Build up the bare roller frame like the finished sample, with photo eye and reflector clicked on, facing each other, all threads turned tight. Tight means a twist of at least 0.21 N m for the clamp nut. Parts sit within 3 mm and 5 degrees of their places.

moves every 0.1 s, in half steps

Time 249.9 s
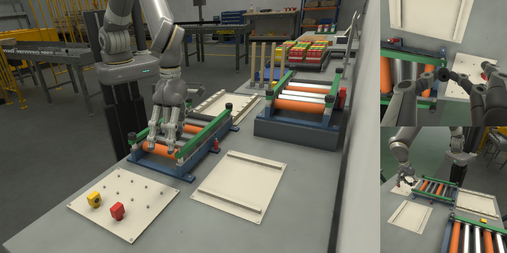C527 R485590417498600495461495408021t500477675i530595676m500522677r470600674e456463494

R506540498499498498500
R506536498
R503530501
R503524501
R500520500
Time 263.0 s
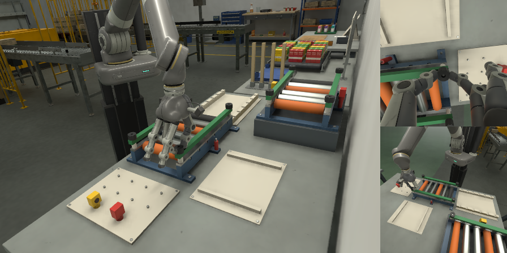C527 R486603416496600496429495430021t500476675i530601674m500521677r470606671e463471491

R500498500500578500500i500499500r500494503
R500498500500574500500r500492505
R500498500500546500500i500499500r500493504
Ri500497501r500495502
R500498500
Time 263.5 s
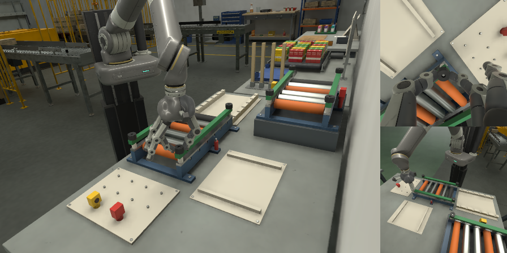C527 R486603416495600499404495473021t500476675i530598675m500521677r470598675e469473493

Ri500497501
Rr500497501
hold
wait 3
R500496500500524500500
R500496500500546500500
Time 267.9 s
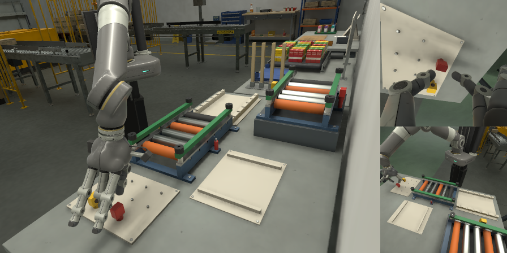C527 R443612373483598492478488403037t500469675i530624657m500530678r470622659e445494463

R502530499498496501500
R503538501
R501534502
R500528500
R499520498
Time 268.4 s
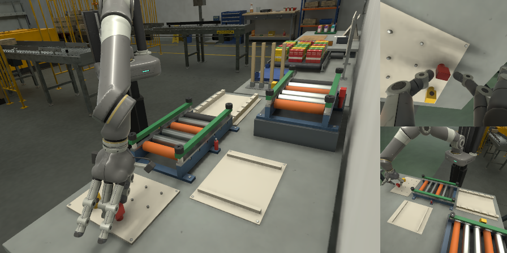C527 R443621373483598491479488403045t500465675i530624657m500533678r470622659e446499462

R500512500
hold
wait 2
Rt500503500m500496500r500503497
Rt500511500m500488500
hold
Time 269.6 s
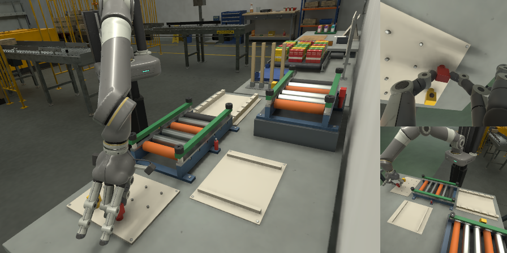C527 R443621373483598491479487403028t500472675i530619662m500523677r470617663e446499461

R500458500t500524491i500492506m500469487r500493505
R503434503i500492506r500494504
R507418510i500492505r500493504
R517410522502502499500i500492505r500493504
R529410533i500494504r500493504
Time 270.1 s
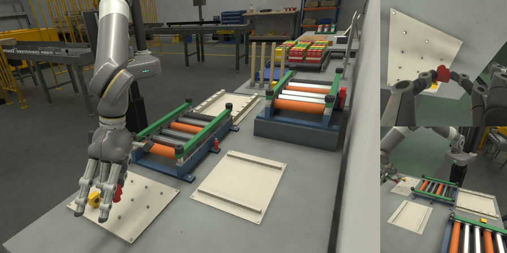C527 R445603375484598491479487403027t500473675i530607670m500523677r470606671e446487467

R546420546502502499500i500493504r500493504
R557434562503504501500
R566454571503506501500i500497501r500495503
R572472576i500497501
R574486577503504501500i500497501
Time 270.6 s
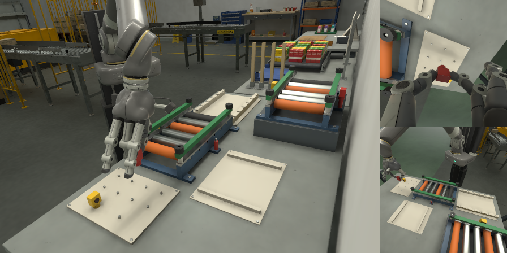C527 R461587391484598491476488404027t500473675i530600674m500523677r470599675e452472482

R575494579503506501500i500496502r500499500
R575498579i500495502
R573500580502504499500
R573500580502504499500r500498500
R573500580502504499500
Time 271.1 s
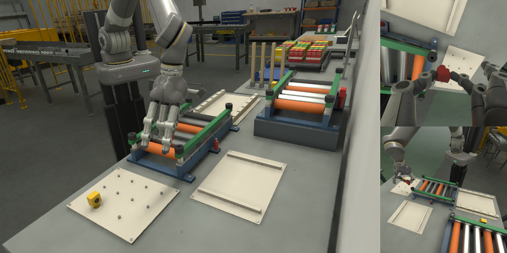C527 R482587413483598493472488405027t500473675i530594676m500523677r470597675e461466495

R574500577502504499500r500497501
R573500580502506499500
R573500580502506499500
R573502580
R574508577502502499500
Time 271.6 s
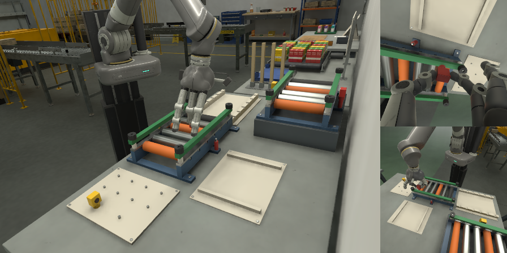C527 R502587435484598494467489406027t500473675i530594676m500523677r470594676e468463507

R572516576502504499500
R566526571
R560534563
R540538542
R519538521
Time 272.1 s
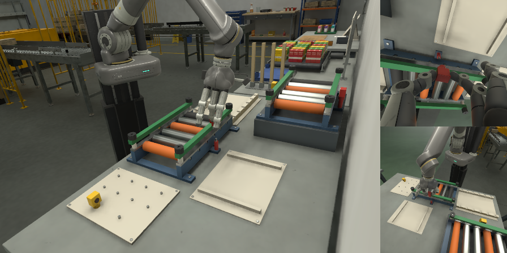C527 R519594452483598495466489407027t500473675i530594676m500523677r470594676e477467513

R504522507
hold
R500498500
hold
hold
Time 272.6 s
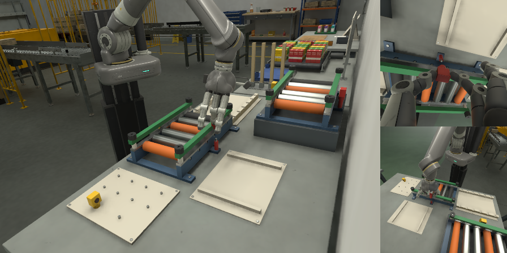C527 R520597453484599495466490407027t500473675i530594676m500523677r470594676e478468513

R499500498
R499500498
R499502498
hold
hold
hold
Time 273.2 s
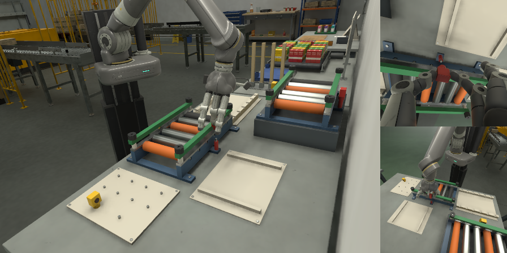C527 R520598452484599495466490407027t500473675i530594676m500523677r470594676e478468513

R497516499500498500500
R497532499503496501500
R498542501503496501500e509520481
R498542501502494499500
R498534501
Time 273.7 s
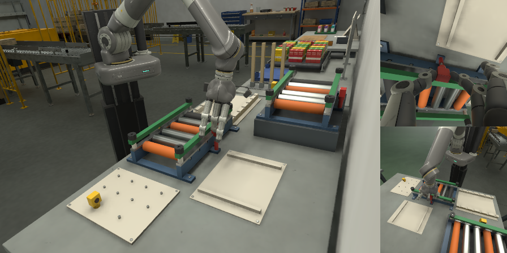C527 R520606452483599496469491405027t500473675i530594676m500523677r470594676e480472509

R498524501
R500518500
R498516501
hold
R500502500m500470488
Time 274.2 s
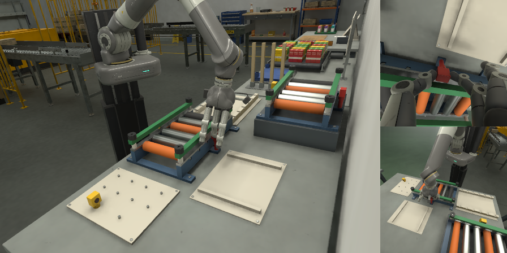C527 R520611452484599496470491405027t500473675i530594676m500523677r470594676e482475508

hold
hold
hold
hold
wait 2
R500510500
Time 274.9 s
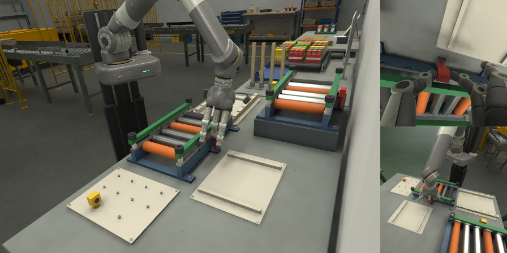C527 R520611452484599496470491405027t500473675i530594676m500524677r470594676e482475508

R500518500
R498516501
hold
Rt500521493m500467486
hold
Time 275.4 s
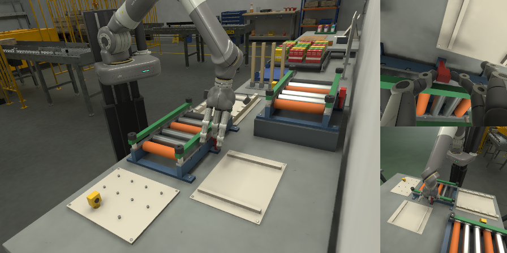C527 R520611453484599496470491405027t500474675i530594676m500524677r470594676e482476508

R498512501
R498502501
R498494501
R498494501
R498494501
hold
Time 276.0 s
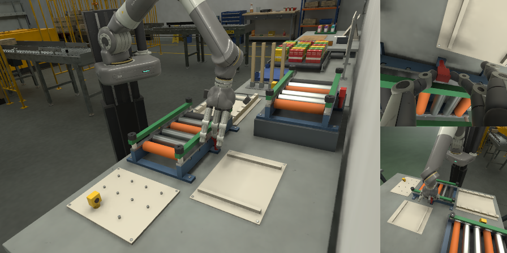C527 R520611453484599496470491405027t500473676i530594676m500523677r470594676e482475508

hold
Rt500511496m500483494
Rt500501500m500499500
Rt500498500m500501500
Rt500497500m500502500
Rt500497500m500503500
Rt500494500i500509496m500507500r500509496
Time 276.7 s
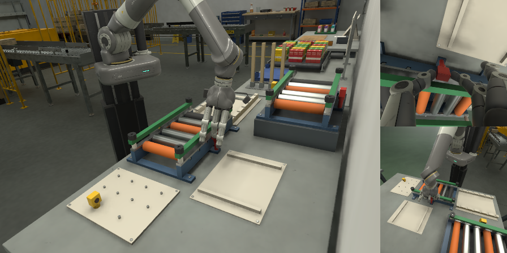C527 R520610453484599496470491405033t500469676i530594676m500526678r470594676e481475508

Rt500494500i500517491m500507500r500519490
Rt500496500i500520488r500520489
Ri500516490r500516489
Ri500515489r500512490
R500488500i500511492r500510492
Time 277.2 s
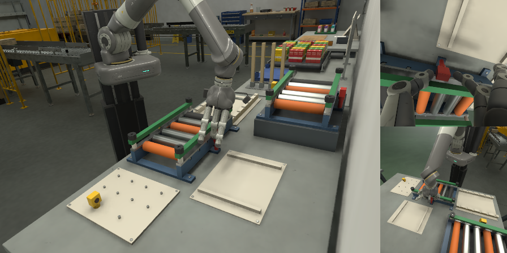C527 R520610453484599496470491405045t500465676i530617663m500533678r470617663e481475508

R500468500i500507494
R494454495r500504497
R484450488
R462458472i500503497
R436470455500504500500
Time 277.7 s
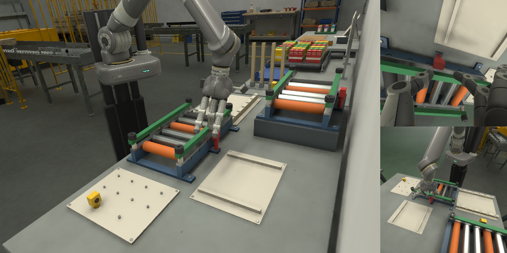C527 R516600450484599496470491405045t500465676i530622660m500533678r470624657e476468510

R418480444500508500500
R412488439498512501500i500504496
R412494439496514501500
R412498439496516501500
R410498440496518499500
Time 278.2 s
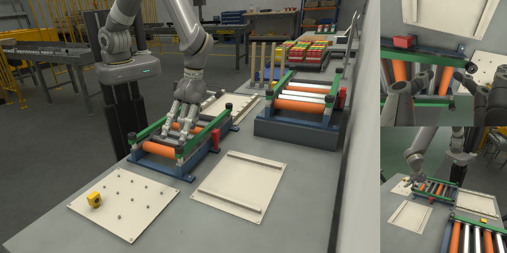C527 R492597434483599496459489409045t500465676i530622659m500533678r470624658e467464503

R411498438496518499500
R410498440496518499500
R412500439496518499500
R412500439494518500500
R412500439494518500500
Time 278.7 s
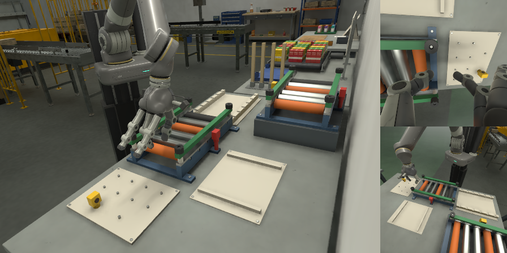C527 R467596417483598494444486418045t500465676i530622659m500533678r470624658e459464494

R412500439496518499500
R409500438496518499500
R409502438496518499500
R412504439494518500500
R413510441494516500500
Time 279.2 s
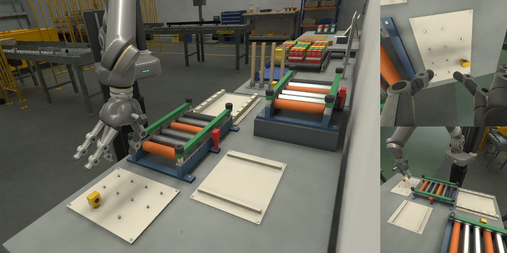C527 R442597401483598493431483430045t500465676i530622659m500533678r470624658e450468484

R414518439496514499500
R419532443496510499500
R431548452496506499500
R450554467497504499500
R474550483
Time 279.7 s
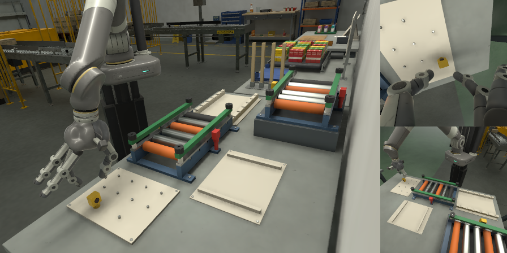C527 R422607388483598493424482437045t500465676i530622659m500533678r470624658e442479471

R492534494498500501500
hold
R503502501
hold
R500500500
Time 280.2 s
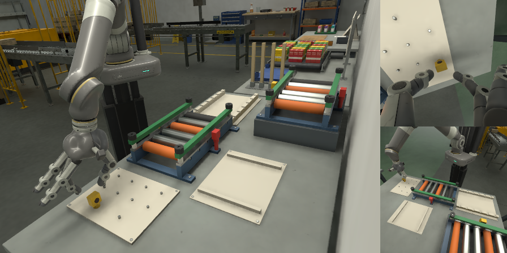C527 R421611387483598492424482437045t500465676i530622659m500533678r470624658e442482469

R500508500
R500522500500496500500
R497532499
R497536499
R500532500
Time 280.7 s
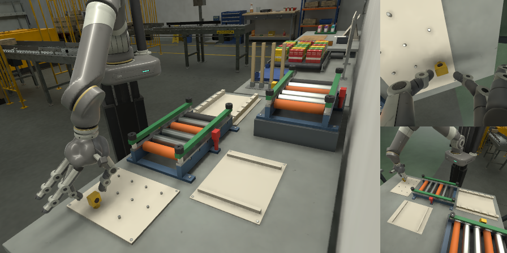C527 R421617386483598492425482436045t500465676i530622659m500533678r470624658e442485467

R503526501
R501516502
hold
R500500500
hold
hold
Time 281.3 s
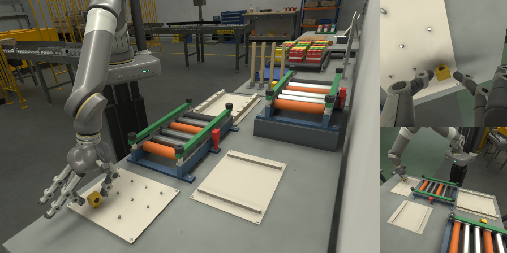C527 R421622387483598492425482436045t500465676i530622659m500533678r470624658e442488465

Rt500509500i500503497m500492500
Rt500503499m500497499
Rt500510498i500500499m500486497r500498502
Rt500505500i500503497m500496500r500501499
Rr500501499
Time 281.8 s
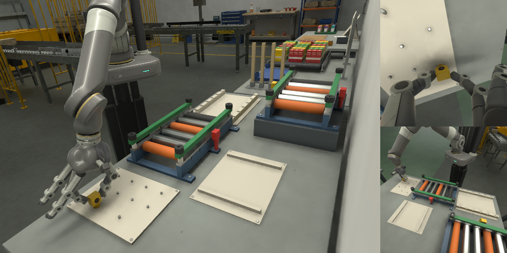C527 R421621387483598492425482436031t500471676i530619662m500526677r470623658e442488465

Rt500505499i500504496m500494499r500500499
Rt500513495i500501499m500479492r500497503
Rt500520491i500496503m500467485r500493506
R500490500t500520492i500494504r500492506
R500468500t500522492i500494504m500468487r500491507
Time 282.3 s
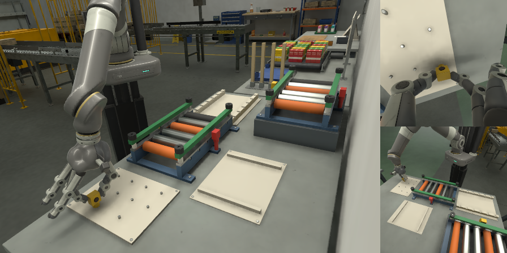C527 R421621387483598492425482436027t500473675i530613667m500524676r470617664e442487466

R501444502i500497502r500493505
R502426506i500499500r500493505
R509412514r500496503
R518406530502498499500r500496502
R528410548
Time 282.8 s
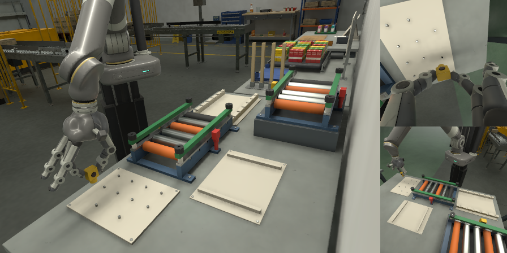C527 R424598391484598491426482435027t500473675i530602674m500524677r470607671e442473475

R535424565503498501500
R541446579503498501500m500468486r500496502
R545466591502498499500r500494503
R545480597504498499500r500493504
R546492601504496501500
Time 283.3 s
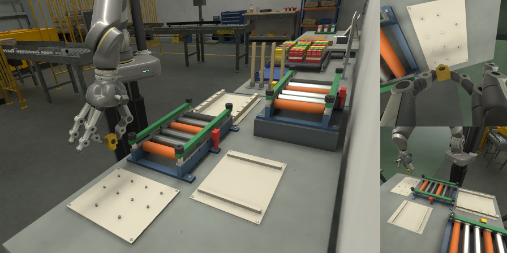C527 R436586415484598492427483433027t500473675i530602674m500524677r470600674e445457495

R544498601r500495502
R542500602502498499500
R538500601504496499500
R534502603i500506496r500498501
R535502604504498499500
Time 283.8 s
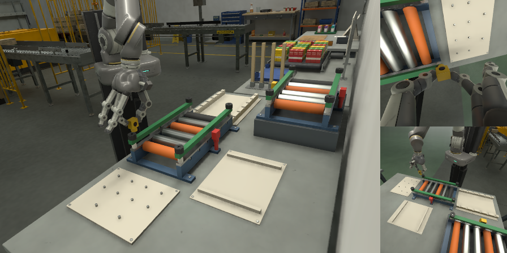C527 R447587443485599492429484431027t500473675i530602674m500524677r470596676e445447513

R535500604502496499500
R530500604
R528502604504498501500
R528506604504498499500
R526512605504498499500
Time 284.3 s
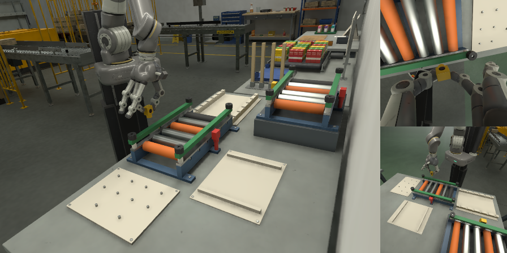C527 R456587471486599493431485429027t500473675i530603673m500524677r470595677e440441528

R523520602
R520532592502498499500
R516538571
R507540544
R503530518
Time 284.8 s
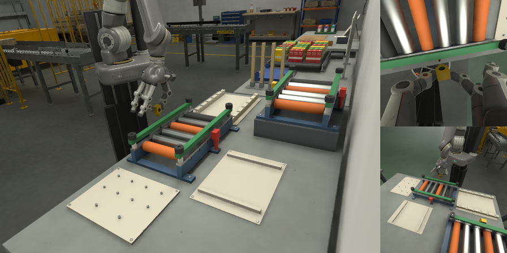C527 R460596490486599493432485428027t500473675i530603673m500524677r470595677e443441533

R501514504
hold
R498498501
hold
R500508500
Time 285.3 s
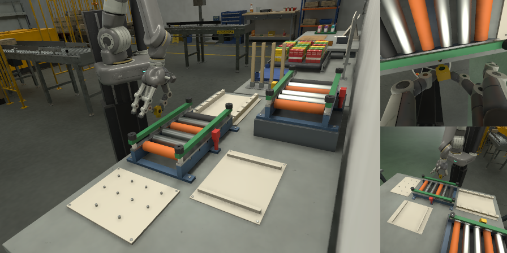C527 R460598490486599494432486428027t500473675i530603673m500524677r470595677e444441533

R500524500500502500500
R500538500
R502542499498502501500
R500536500498502501500
R500526500
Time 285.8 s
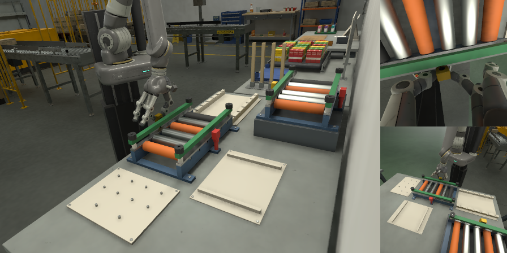C527 R460607490485599493431485429027t500473675i530603673m500524677r470595677e455446528

R500518500
R500516500
R498512501
hold
hold
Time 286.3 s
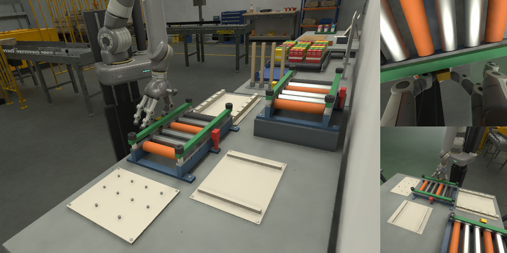C527 R460610490485599493431485430027t500473675i530603673m500524677r470595677e458449525

hold
R501510502
R501518502
R500514500
hold
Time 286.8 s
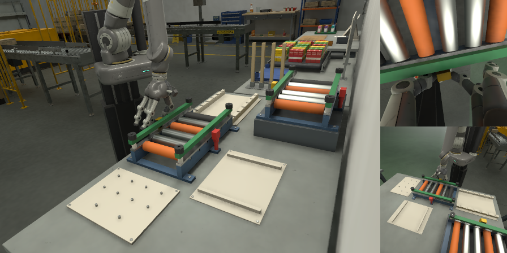C527 R460612490486599493431485429027t500474675i530603673m500524676r470595677e459449525

hold
R498514501
hold
R498514501
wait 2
R498502501
R498494501
R498494501
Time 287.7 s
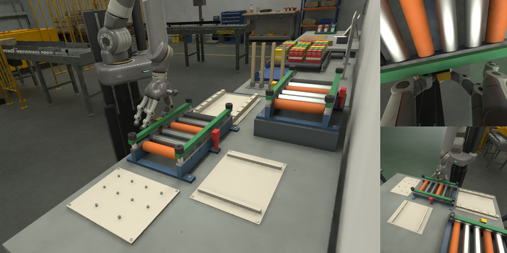C527 R460611490485599493431485429027t500473675i530603673m500524677r470595677e459449525

hold
R499494503
hold
Rt500517494i500504498m500476491
Rt500506498i500501499m500492497
Rt500499500i500501500m500501500
Rt500498500i500499501m500502500
Rt500497500m500502500
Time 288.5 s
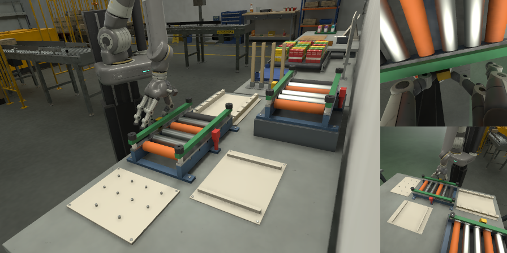C527 R460611491485599493431485429031t500472675i530604673m500526677r470595677e458449525

Rt500496500m500503500
R500500500t500494500i500510494m500506500r500515492
Ri500511492m500506500r500519489
Rt500496500i500516488r500519489
Ri500512491r500516489
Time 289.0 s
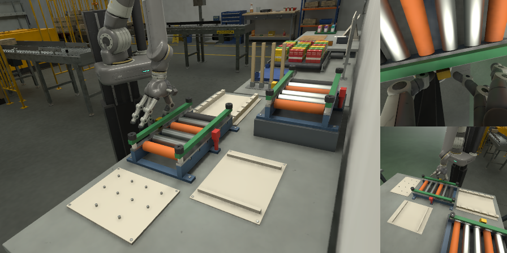C527 R460610491485599493431485429044t500466676i530614666m500533677r470611668e458449525

R500496500i500510492r500512490
R500480500i500506495r500509493
R499460498i500503497
R505440496
R512426492r500501499
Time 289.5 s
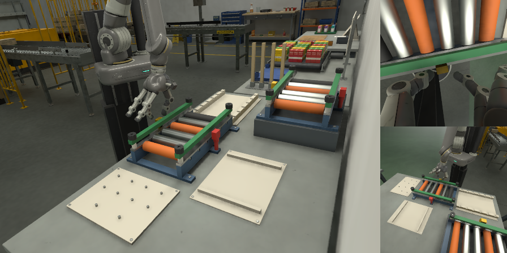C527 R460602490486599493431485430045t500465676i530622659m500534677r470624657e450444531

R521420487i500504497
R526420483
R522436485i500503497
R515456489
R509478495
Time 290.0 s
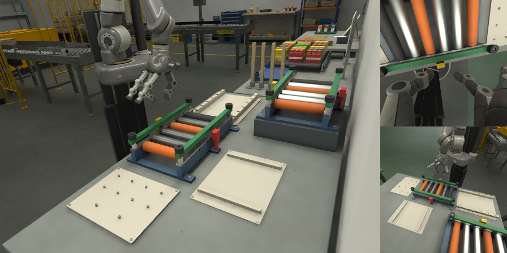C527 R466584487486599493431485430045t500465676i530625657m500534677r470625657e434438537

R504494499
hold
hold
hold
hold
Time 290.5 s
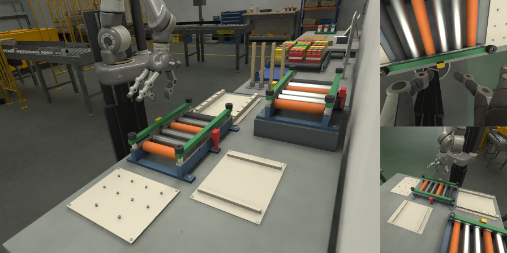C527 R466583487485599493431485430045t500465676i530625657m500534677r470625657e434438537

hold
hold
hold
hold
hold
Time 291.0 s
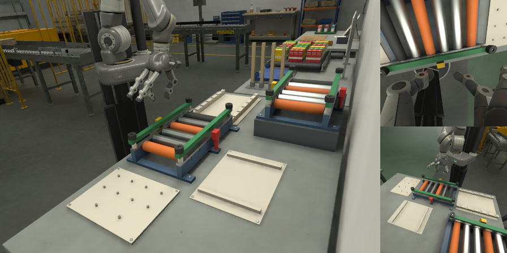C527 R466583487485599493431485430045t500465676i530625657m500534677r470625657e434438537

done
